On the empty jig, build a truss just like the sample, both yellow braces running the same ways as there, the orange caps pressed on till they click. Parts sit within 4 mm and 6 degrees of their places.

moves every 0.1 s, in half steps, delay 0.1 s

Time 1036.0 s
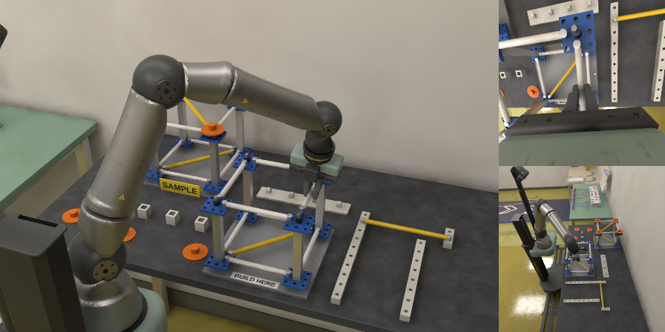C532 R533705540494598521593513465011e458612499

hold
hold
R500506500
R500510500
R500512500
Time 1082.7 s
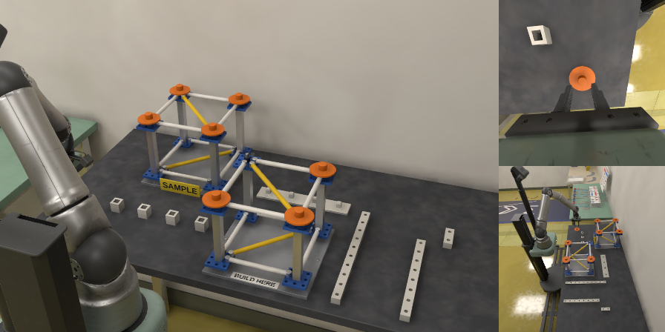C532 R372742589500600500465500406036e377623521

R500526500
R498530501
R499530498
R500526500
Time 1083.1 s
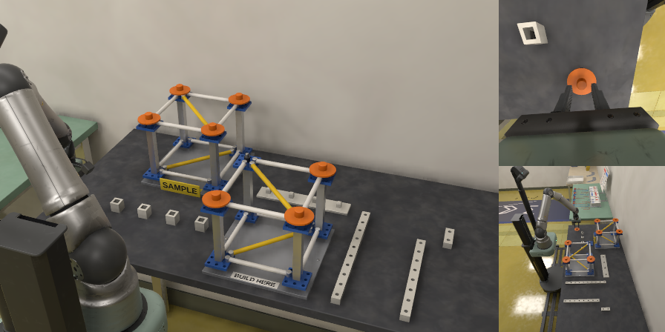C532 R371748588500600500465500406036e376625524

R500520500
R500516500
R500508500
R500504500
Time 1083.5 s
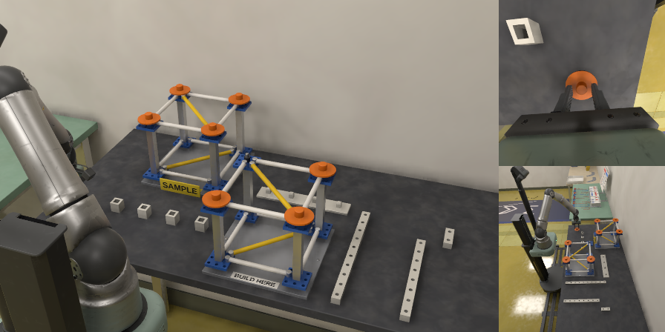C532 R372753588500600500465500406036e375628526

hold
R500500500502500499464
hold
hold
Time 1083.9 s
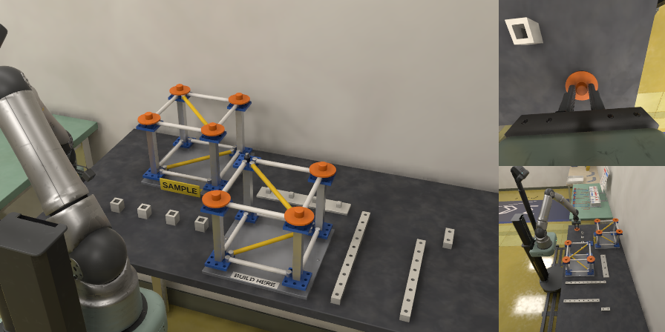C532 R372753588500600501465501406021e375628526

hold
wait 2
R500488500
R503470501
R517450499
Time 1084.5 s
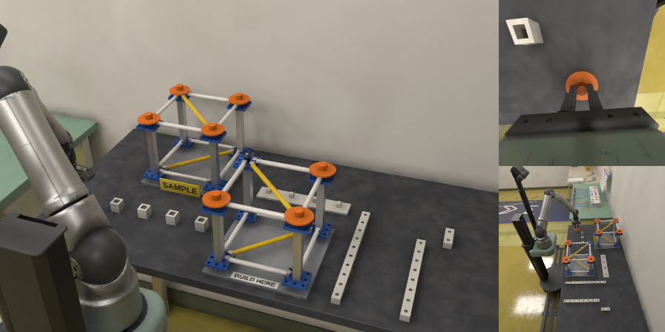C532 R372752588500600501465501406021e375627526

R536434497
R561430495
R580436493
R592442495497500499500
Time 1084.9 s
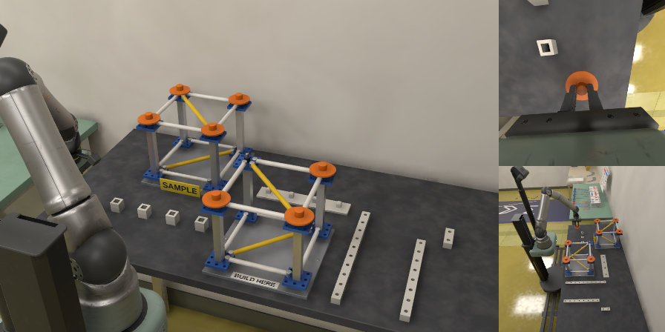C532 R380738588500600501465501406021e382620520

R595446493
R595450493
R595454493
R598456494e540482482
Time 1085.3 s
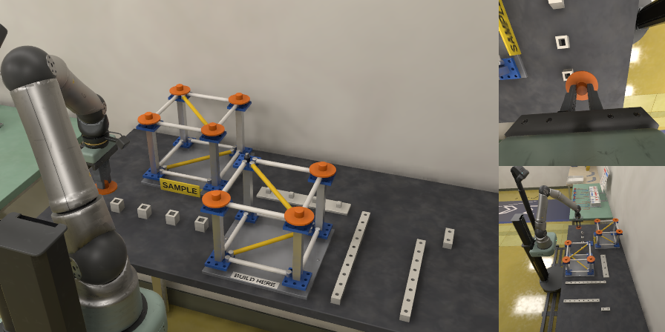C532 R400726586500600500465500406021e395612514

R601456495e538484483
R600456493e539486485
R600458493
R598460494
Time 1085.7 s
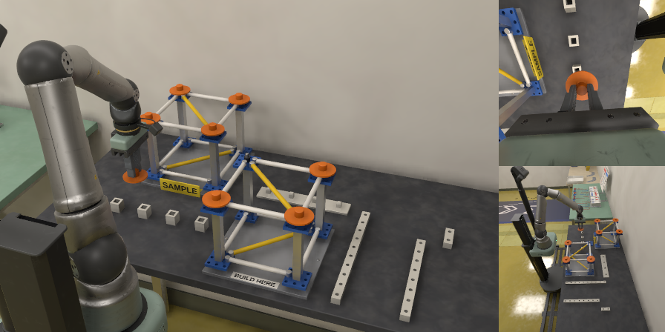C532 R423716585500600500465500406021e404609511

R600462493
R600462493
R602462492
R602462494
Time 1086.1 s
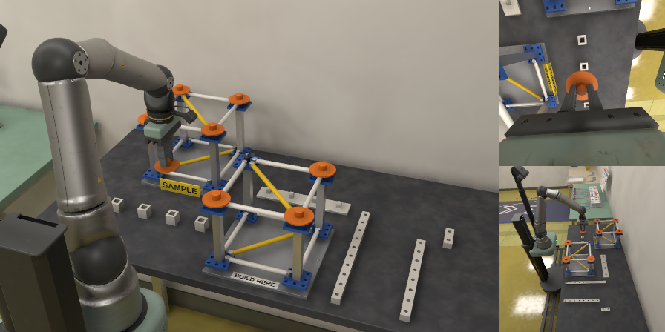C532 R445707583500600500465500406021e412607510

R602462494
R602464494
R600464493
R600466493
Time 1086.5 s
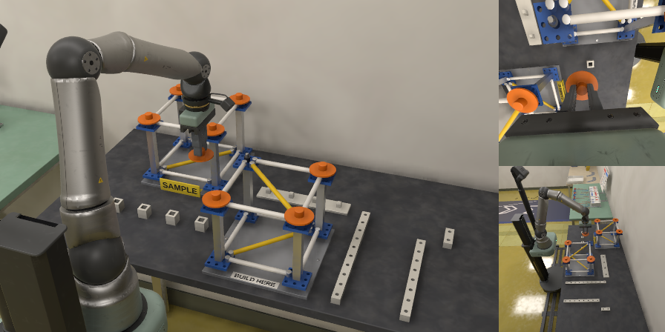C532 R468699582500600500465500406021e417608514

R600472493e527518543
R590482495e527520543
R570492495e525518533
R540506496
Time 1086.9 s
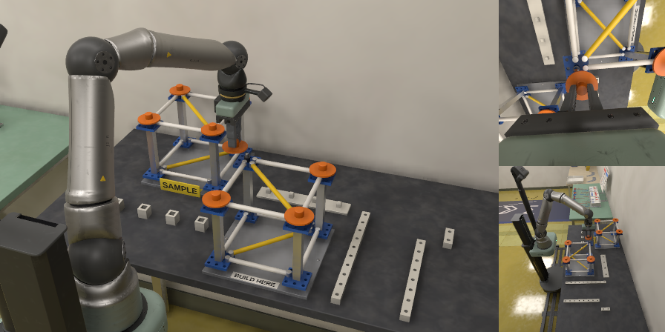C532 R489692580500600500465500406021e424612522

R515518500
R504514500
hold
hold
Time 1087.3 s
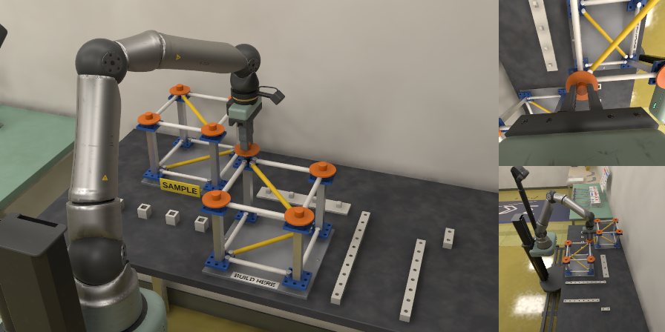C532 R495695580500600500465500406021e426614526

R498500501
hold
hold
R500506500
